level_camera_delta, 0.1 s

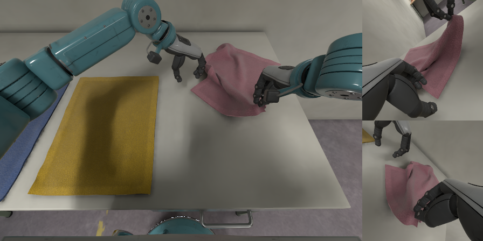R 208 341 277, 0 100 0, 0 0 100, 0, tips 15 44 123, 24 54 125, 4 54 124. L 23 370 405, 2 100 0, -94 2 -33, 43, tips 15 -18 124, 21 -76 125, 4 -76 125. Base. Head 0 57. Camera 1252, 0 84 54, 100 0 0

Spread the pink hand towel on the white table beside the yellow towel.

R500500500500500500500t503526487i495481491m501491495 L527513510500510501500t500499500i500500500m500500500
